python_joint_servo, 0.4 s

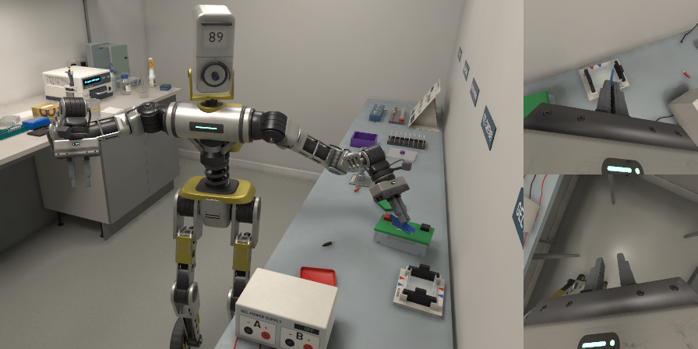R joints 71 56 -41 109 -99 100 18, 476 -254 314, 39 20 -90, 45 -89 0, 24. L joints -37 49 65 113 -134 76 24, 299 650 214, 52 49 -70, 68 -73 0, 3. Torso joints 468. Base. Camera 1444 384 833, -90 -13 -41, -16 99 3
right.servo_j([1.237, 0.973, -0.713, 1.907, -1.734, 1.746, 0.317])
right.gripper.move(0.024)
left.servo_j([-0.654, 0.859, 1.132, 1.974, -2.333, 1.332, 0.427])
left.gripper.move(0.003)
torso.move(0.468)
base.move(0.000, 0.000, 0.000)

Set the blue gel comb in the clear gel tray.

left.servo_j([-0.512, 1.015, 0.813, 1.757, -2.567, 1.297, 0.800])
left.gripper.move(0.000)
